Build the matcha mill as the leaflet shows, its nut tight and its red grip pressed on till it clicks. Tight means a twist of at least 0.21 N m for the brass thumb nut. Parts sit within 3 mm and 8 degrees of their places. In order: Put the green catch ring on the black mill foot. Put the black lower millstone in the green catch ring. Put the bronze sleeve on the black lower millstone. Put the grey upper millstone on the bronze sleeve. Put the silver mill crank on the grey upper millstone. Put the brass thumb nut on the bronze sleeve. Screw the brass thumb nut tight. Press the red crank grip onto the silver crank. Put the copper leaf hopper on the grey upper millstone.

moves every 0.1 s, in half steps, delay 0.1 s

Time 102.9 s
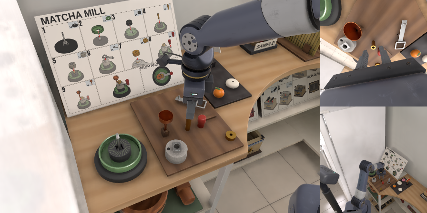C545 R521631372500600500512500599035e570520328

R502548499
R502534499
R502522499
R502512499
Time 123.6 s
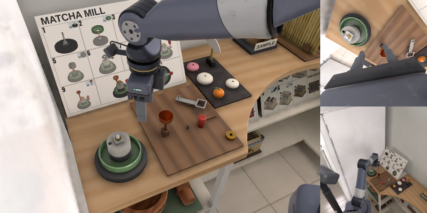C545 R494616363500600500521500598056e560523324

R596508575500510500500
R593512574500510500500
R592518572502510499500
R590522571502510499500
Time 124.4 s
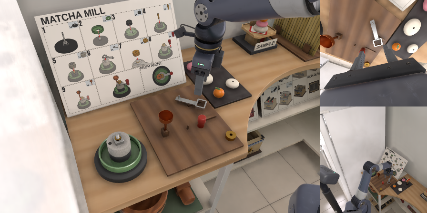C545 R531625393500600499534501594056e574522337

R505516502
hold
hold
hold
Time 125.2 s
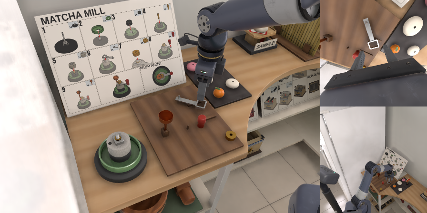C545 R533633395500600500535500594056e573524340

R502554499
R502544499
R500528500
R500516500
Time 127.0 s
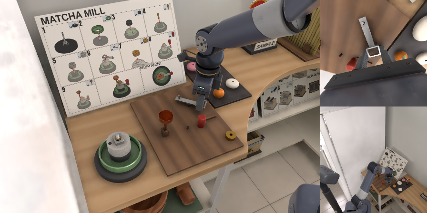C545 R533645395500600500535500594037e569529346

R499462496
R494444496500502500500
R483430487500512500500
R470420474500526500500
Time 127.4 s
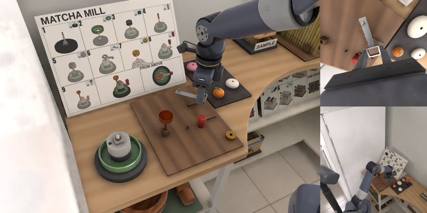C545 R532636394500600500536500593037e571526343

R455424461500546500500
R441434452500566500500
R431446446500582500500
R427456441498594501500
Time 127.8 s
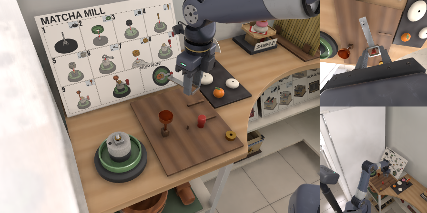C545 R521620385500600501570499571037e572521333

R423464437499598503500
R421472436501598502500
R420478434501600502500
R420482434500600500500
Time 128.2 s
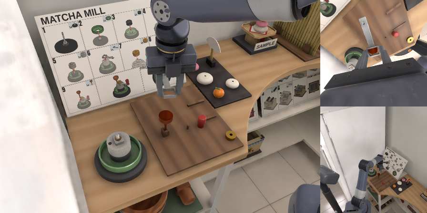C545 R504613371500600500600500505037e567520327

R420484434498600501500
R420490434499598503500
R423496437501592502500
R430504444500582500500
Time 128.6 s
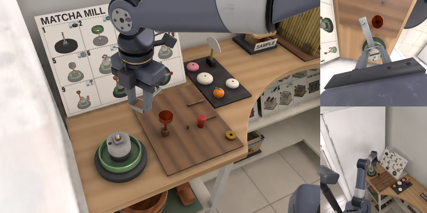C545 R486610356500600500577500436037e558523322

R442514454501562502500
R459522466501542502500
R478522480500524500500
R493518492
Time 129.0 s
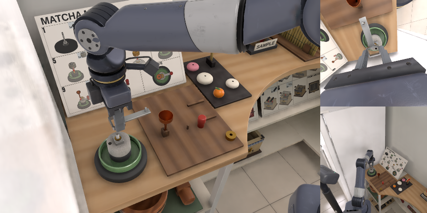C545 R475614347500600500544500410037e550528319

R500508500
hold
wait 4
R504498501
hold
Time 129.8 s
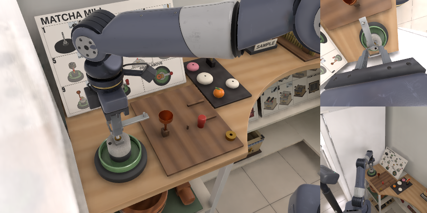C545 R474616347500600500542500409037e548530319

hold
R502498499
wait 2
R504506499
R506514498
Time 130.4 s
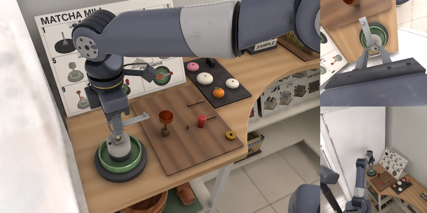C545 R474616347500600500542500409037e548530319

R506524498500498500500
R504530499
R502528499
R502522499
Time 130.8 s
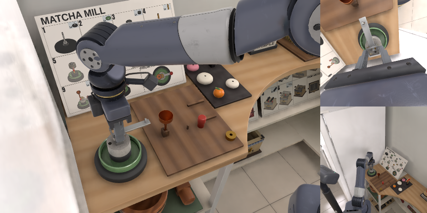C545 R475622346500600500543500410037e547531319

R502516499
R502510499
R502504499
R503502501
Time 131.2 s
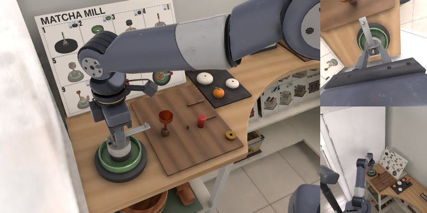C545 R475626346500600500543500410037e546532320

R503504501
hold
R502500499
hold
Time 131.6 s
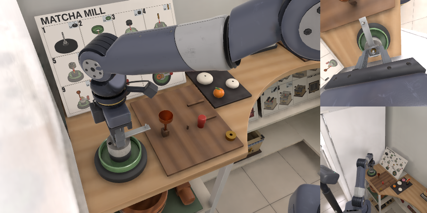C545 R475627346500600500543500410037e546532320

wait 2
R502500499
R503504501
R503506501
R502508499
R502506499
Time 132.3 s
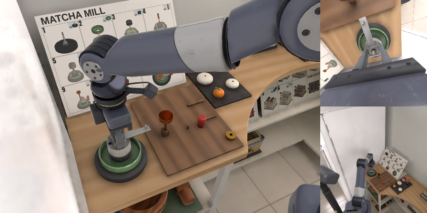C545 R475628346500600500543500410037e545532320

hold
hold
R502500499500500500512
hold
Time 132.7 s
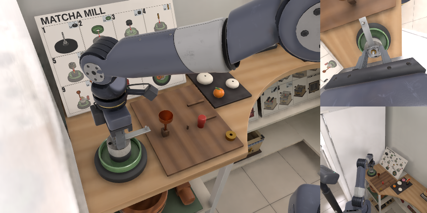C545 R475628346500600500543500410037e545533320

hold
hold
hold
hold
R503486501
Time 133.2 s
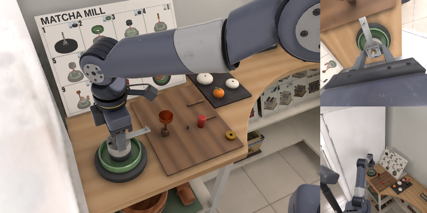C545 R475629346500600500543500410049e545533320

R504474501
R513458502
R527448505500498500495
R558450514500486500500
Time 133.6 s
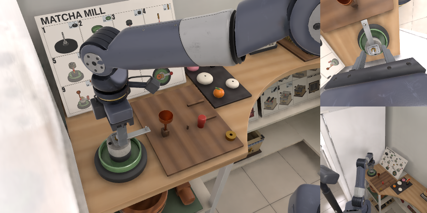C545 R476622347500600500543500410049e547530320

R587464521499468498500
R603478524500446500500
R605492523498426501500
R607500522499412498500
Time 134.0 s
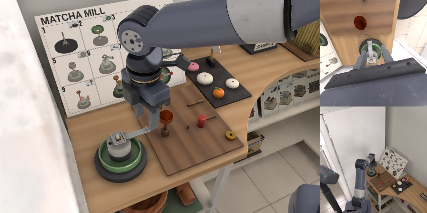C545 R495616351500600500569500428044e561521318

R605506523499406498500
R605510523500404500500
R605512523500404500500
R605514523500404500500
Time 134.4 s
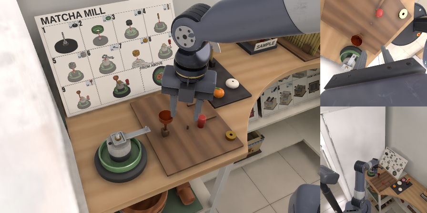C545 R518617357499600500599501490044e575514317

R603518524499404498500
R601524522499406498500
R594530521500414500500
R580536517502430499500
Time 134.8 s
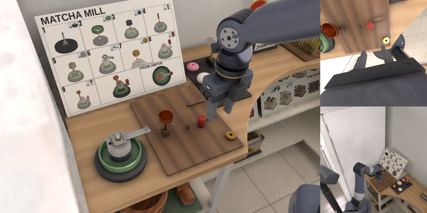C545 R540622362500600499582501557044e585511316

R557538512502450499500
R534534507499472498500
R514524504499490498500
R504512501
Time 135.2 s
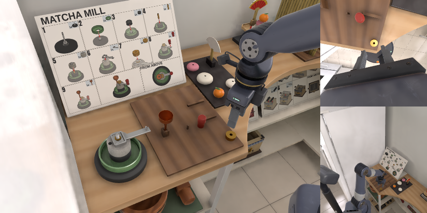C545 R551630365500600499560501580044e588511319

hold
hold
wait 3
R498500501
hold
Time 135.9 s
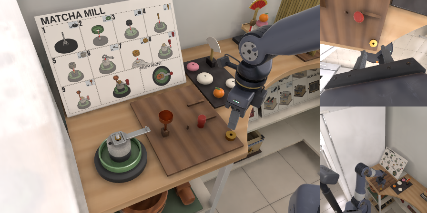C545 R551631365500600500560500580044e587511320

hold
R499500498
hold
R500502500
R500512500
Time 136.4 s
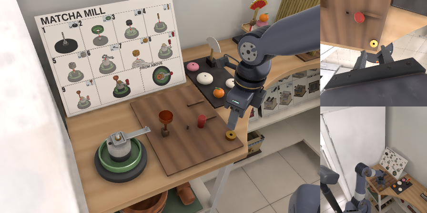C545 R551631365500600500560500580044e587512320

R500524500
R502542499
R502556499
R500554500
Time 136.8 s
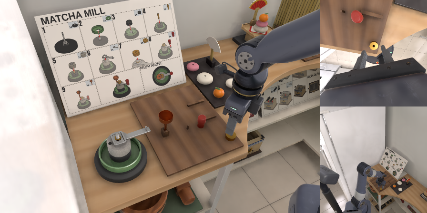C545 R551638365500600499560500580044e584513324

R500542500
R500528500
R502518499
R502508499
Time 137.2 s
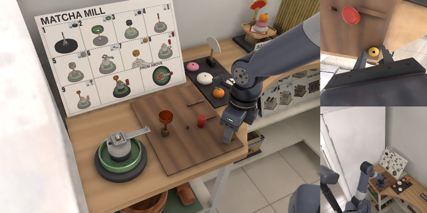C545 R551647365500600499560500580044e579517330

hold
hold
R500498500500500500473
hold
R500500500
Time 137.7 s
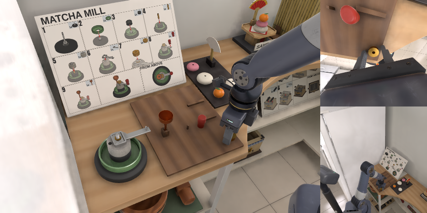C545 R551648365500600499560500580040e578517331

hold
hold
hold
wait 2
R500486500
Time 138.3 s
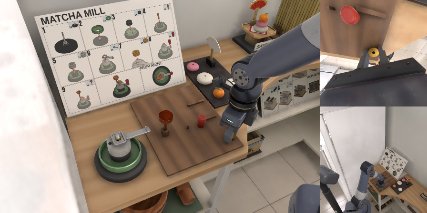C545 R551648365500600499560500580029e578517331

R497470499
R492444496500498500500
R480422496500490500500
R452408489500472500500
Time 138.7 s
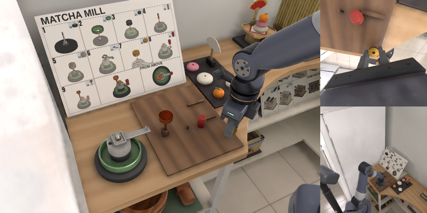C545 R550638365500600500558500581029e582515326

R425408484500450500500
R404422478500426500500
R390438476500408500500
R383454475498400501500
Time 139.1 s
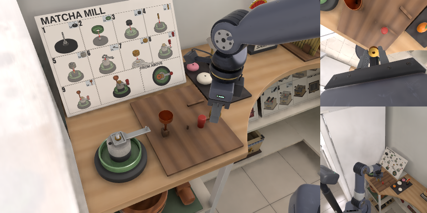C545 R532620360501600500517499599029e584511316

R378462472498398501500
R374468471500396500500
R374474471501396502500
R375482473499400503500
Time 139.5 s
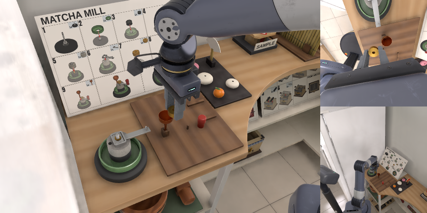C545 R505611354501600501442500582029e572515317

R376488473498404501500
R394502475500420500500
R415516481501442502500
R448524490501466502500
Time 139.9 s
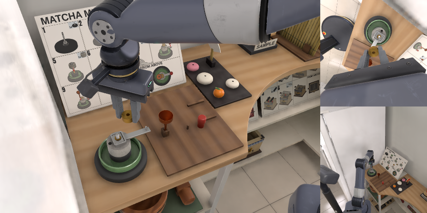C545 R480610347501600501404501529029e555524318

R480524496501486502500
R496514499
hold
hold
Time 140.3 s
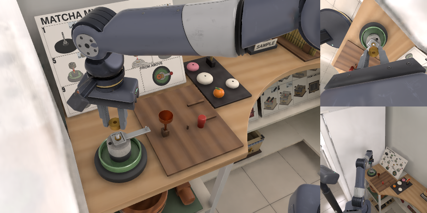C545 R474615346500600501402500518029e549529318

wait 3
R504496501
R506496500
R504498501
hold
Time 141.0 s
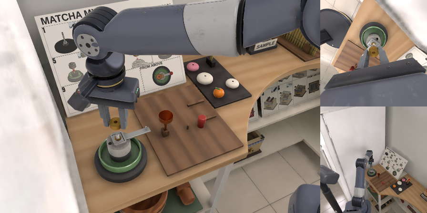C545 R475614346500600501402500518029e549529318

hold
R502508499
R501520497
R499526498
R500526500
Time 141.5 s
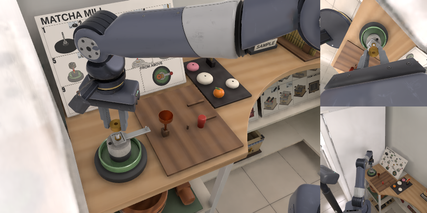C545 R475617346500600501402500518029e549529319

R503520501
R503514501
R502508499
R502504499
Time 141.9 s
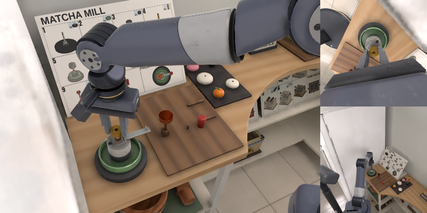C545 R474622346500600501402500518029e547531319

R502502499
R502502499
hold
hold
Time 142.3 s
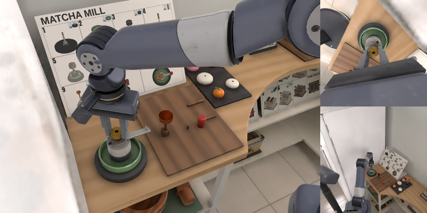C545 R474623346500600501402500518029e547531319

hold
R503500501
R503504501
R502508499
R502508499
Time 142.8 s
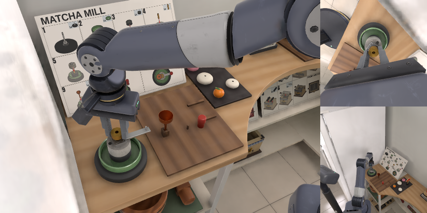C545 R474624346500600501402500518029e547531319

R502506499
hold
hold
R502502499500528500500
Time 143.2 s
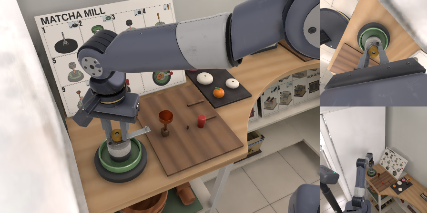C545 R475625346500600501402500518029e546531320

R502502499500558500500
R502502499500582500500
R502502499500598500500
R502502499501606502500
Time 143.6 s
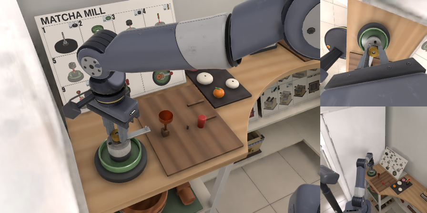C545 R474625346500600501421500562029e546532320

R502502499501608502500
R502502499501610502500
R502502499500608500500
R502502499500608500500
